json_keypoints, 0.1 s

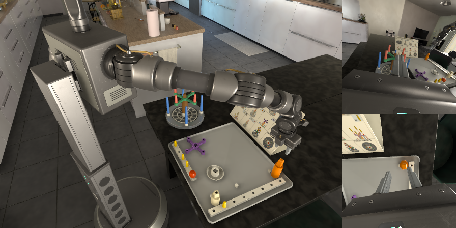R 515 -698 994, 24 -5 -97, -21 -98 0, 44. L 356 113 1089, 74 -67 0, -67 -74 0, 0. Base. Camera -272 -827 1753, 52 57 -64, 71 -70 -5
{"right": {"points": [486.3, -691.7, 1110.5, 521.8, -666.6, 994.2, 508.2, -728.7, 994.0]}, "left": {"points": [267.0, 193.1, 1089.3, 349.5, 105.4, 1088.9, 362.9, 120.3, 1088.9]}, "base": [0.0, 0.0, 0.000]}

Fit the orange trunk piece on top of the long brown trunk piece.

{"right": {"points": [484.1, -706.5, 1081.8, 520.9, -682.4, 965.7, 507.2, -744.5, 965.9]}, "left": {"points": [267.3, 193.2, 1089.1, 349.7, 105.3, 1088.8, 363.4, 120.5, 1088.8]}}
